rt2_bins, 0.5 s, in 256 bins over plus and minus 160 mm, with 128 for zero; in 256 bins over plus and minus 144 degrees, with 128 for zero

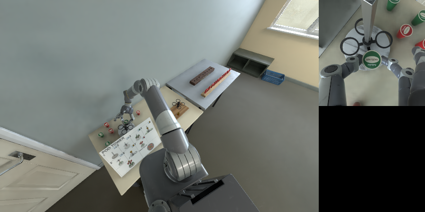R 620 202 916, -35 38 -86, 66 75 6, 36, tips 0 -31 175, 30 101 173, 0 28 178, -30 102 173. Base. Camera 9 125 1819, 57 -26 -78, -41 -91 0

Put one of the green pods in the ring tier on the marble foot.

0 128 128 127 128 128 128 184 128 122 129 128 128 128 128 136 129 128 128 128 128 128 128
